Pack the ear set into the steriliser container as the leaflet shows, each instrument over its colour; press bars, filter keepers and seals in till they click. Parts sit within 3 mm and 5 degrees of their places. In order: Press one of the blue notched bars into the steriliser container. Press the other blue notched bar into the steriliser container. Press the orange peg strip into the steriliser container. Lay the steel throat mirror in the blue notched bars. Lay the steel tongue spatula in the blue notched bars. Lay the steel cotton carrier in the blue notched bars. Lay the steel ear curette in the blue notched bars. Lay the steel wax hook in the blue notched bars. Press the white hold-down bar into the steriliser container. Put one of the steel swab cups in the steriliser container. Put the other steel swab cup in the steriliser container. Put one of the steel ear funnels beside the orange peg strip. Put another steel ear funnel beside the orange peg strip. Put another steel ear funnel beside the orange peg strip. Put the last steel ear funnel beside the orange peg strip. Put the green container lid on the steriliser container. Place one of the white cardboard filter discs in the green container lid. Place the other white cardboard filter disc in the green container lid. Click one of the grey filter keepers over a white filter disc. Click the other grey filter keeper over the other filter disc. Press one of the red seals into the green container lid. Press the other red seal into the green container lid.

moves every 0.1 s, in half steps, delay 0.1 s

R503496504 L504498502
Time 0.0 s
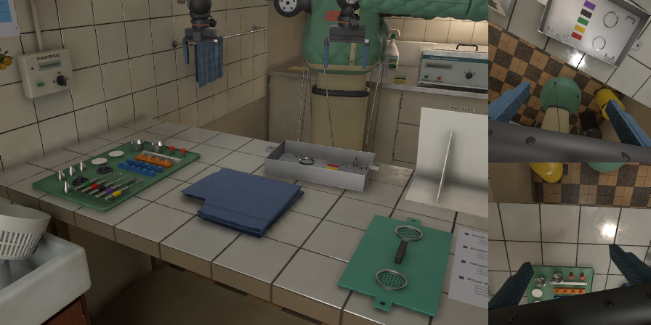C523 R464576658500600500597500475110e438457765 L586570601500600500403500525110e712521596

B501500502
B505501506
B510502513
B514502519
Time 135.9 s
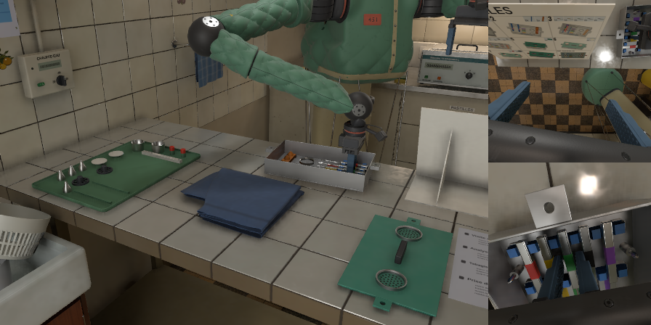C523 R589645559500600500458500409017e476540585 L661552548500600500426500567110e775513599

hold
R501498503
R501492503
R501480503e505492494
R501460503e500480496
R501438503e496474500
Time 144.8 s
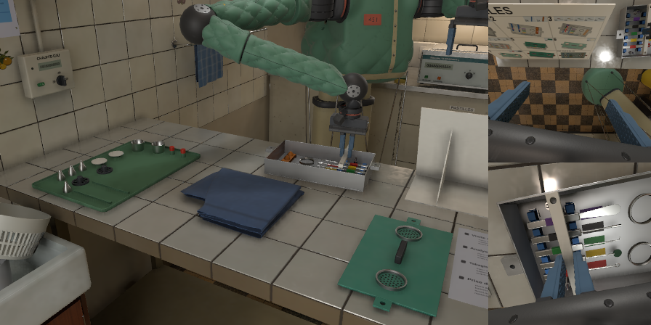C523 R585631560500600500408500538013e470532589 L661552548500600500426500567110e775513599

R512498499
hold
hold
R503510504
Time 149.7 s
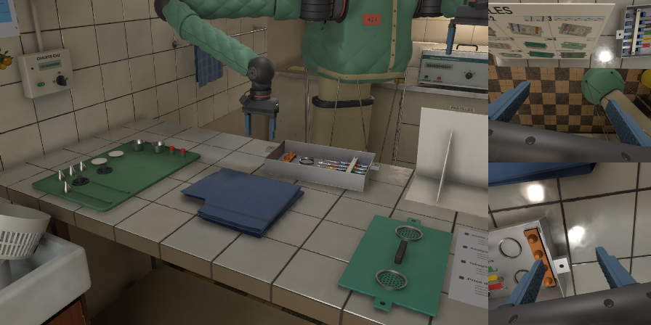C523 R513623583501600500409500542074e436523673 L661552548500600500426500567110e775514599

R375504542e504486601
R375504542e508484590
R370506544e512488578
R375506542e512488565
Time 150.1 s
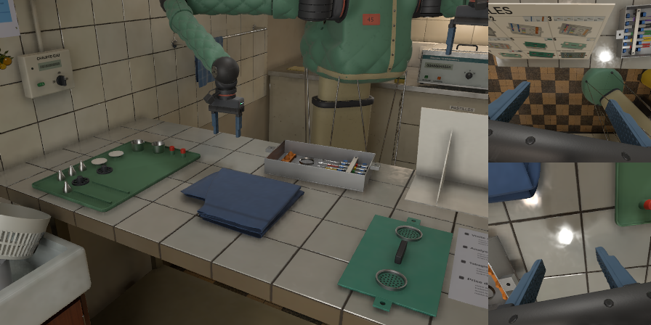C523 R485624592500600500409500542074e437520698 L661552548500600500426500567110e775514599

R374508544e512490560
R375510542e511496548
R375510542e510494534
R377512543e508496524
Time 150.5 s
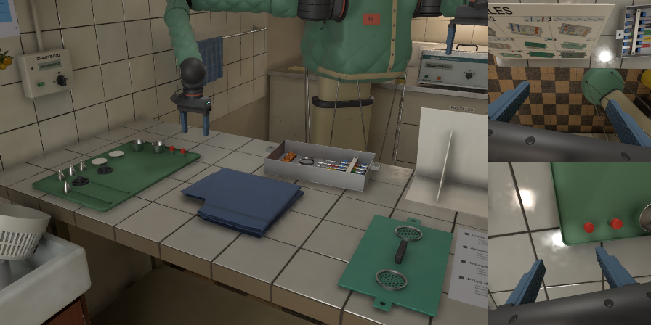C523 R458626601500600500409500541074e440517714 L661552548500600500426500567110e775514599

R383510539e505500516
R394512536e503504508
R426518527e498504495
R447528520e495510484
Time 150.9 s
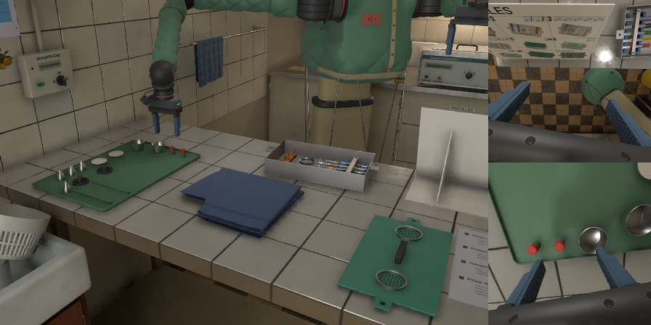C523 R432630608501600500409501542074e442516721 L661552548500600500426500567110e775514599

R475526510e493510478
R494520504e493510478
hold
hold
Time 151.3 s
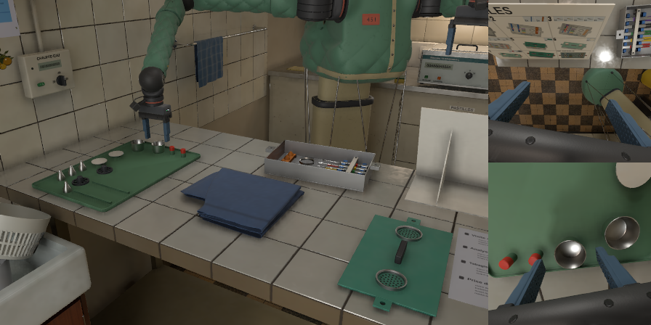C523 R425636611500600500409500542074e442518720 L661552548500600500426500567110e776514599

R503496504
hold
R501498503500500500486
R501506503
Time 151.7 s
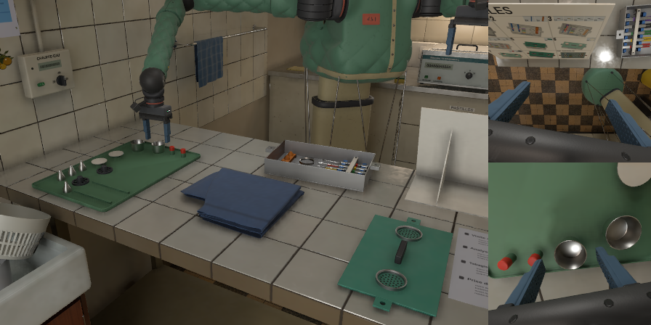C523 R425636611500600500409500542074e442518720 L661552548500600500426500567110e776514599

R502514505
R503520504
R503520504
R501518503
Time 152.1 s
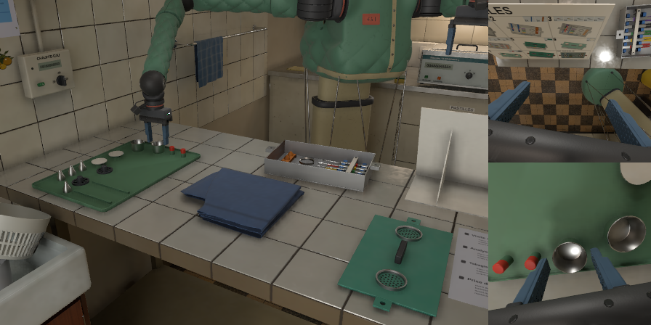C523 R425640611500600500409500542060e441518719 L661552548500600500426500567110e775514599

R501512503
R501506503e496510487
hold
hold
